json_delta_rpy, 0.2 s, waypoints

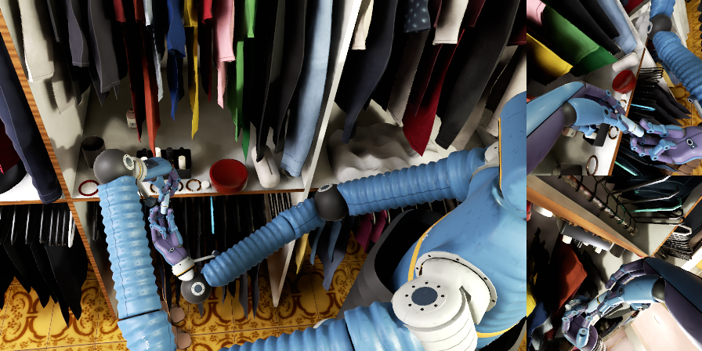R 709 268 984, 38 -24 89, 92 2 -39, 32, tips 15 18 144, 24 65 142, 6 66 142, -9 33 67. L 719 258 1044, -2 -9 -100, -4 100 -9, 13, tips 14 -29 144, 26 -58 143, 5 -57 144, -9 -36 58. Camera 115 751 2058, 34 -55 -77, -79 -61 9

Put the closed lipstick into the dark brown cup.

{"right": {"position": {"x": -0.2, "y": 0.2, "z": -1.5}, "rotation": {"roll": 0.2, "pitch": -0.4, "yaw": 0.0}, "grip": 0.30, "thumb": {"thumb_x": 0.0, "thumb_y": -2.0, "thumb_z": 0.0}, "index": {"index_x": 0.0, "index_y": 2.1, "index_z": 0.9}, "middle": {"middle_x": -0.1, "middle_y": 1.3, "middle_z": -0.1}, "ring": {"ring_x": 0.0, "ring_y": -0.8, "ring_z": 1.7}}, "left": {"position": {"x": 0.0, "y": -0.1, "z": 1.5}, "rotation": {"roll": -0.4, "pitch": 0.8, "yaw": 0.0}, "grip": 0.00, "thumb": {"thumb_x": 1.1, "thumb_y": -15.4, "thumb_z": -1.0}, "index": {"index_x": -2.9, "index_y": 9.2, "index_z": -3.6}, "middle": {"middle_x": 0.4, "middle_y": 10.8, "middle_z": -5.7}, "ring": {"ring_x": 0.0, "ring_y": 0.4, "ring_z": 0.0}}}
